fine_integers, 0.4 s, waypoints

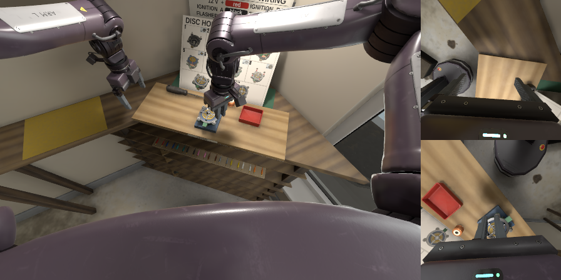R 506 -76 116, 0 0 -100, -52 85 0, 15. L 626 247 121, 0 0 -100, 94 -33 0, 110. Base. Camera 125 -5 590, 50 -5 -86, -9 -100 0
50605,-7621,11555,-8506,30237,-7,1458,62633,24709,12103,25642,18098,-63,11000,0,0,0

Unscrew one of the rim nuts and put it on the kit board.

50711,-5163,10493,-9866,29783,78,1458,62613,24775,11408,26216,17338,18,11000,9,19,5
